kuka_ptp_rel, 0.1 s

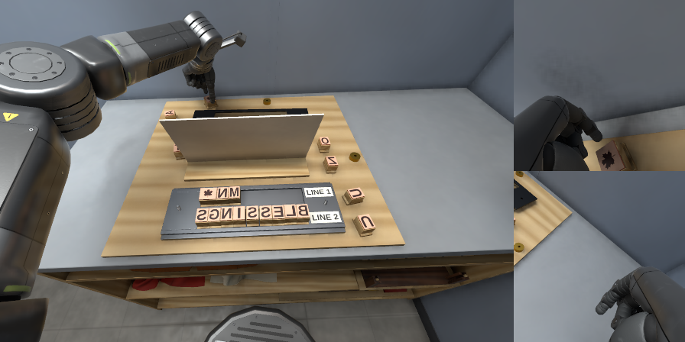R joints 141 85 -87 110 99 -96 19, 388 -403 1106, 0 0 -100, 99 17 0, 25, tips 15 19 124, 15 75 125, 7 43 74, -10 40 66, -22 39 59. L joints 111 19 -113 48 77 -69 70, 738 241 910, 0 0 -100, -82 -58 0, 30, tips 15 -16 124, 15 -77 125, 6 -43 74, -10 -40 66, -22 -39 60. Torso joints 193. Base. Head 7 42. Camera 149 8 1270, 62 9 -78, 12 -99 -2

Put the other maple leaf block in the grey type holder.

R: PTP_REL {A1 -0.14, A2 0.08, A3 -0.11, A4 0.10, A5 -0.06, A6 0.16, A7 0.00}
R: GRIP(25.3)
L: PTP_REL {A1 -0.61, A2 0.08, A3 0.12, A4 0.03, A5 -0.43, A6 0.32, A7 0.26}
L: GRIP(26.5)
L: SET_thumb({thumb_x -0.1, thumb_y -3.5, thumb_z 0.0})
L: SET_index({index_x 0.0, index_y 3.0, index_z 0.0})
SET_torso({t1 0.9})
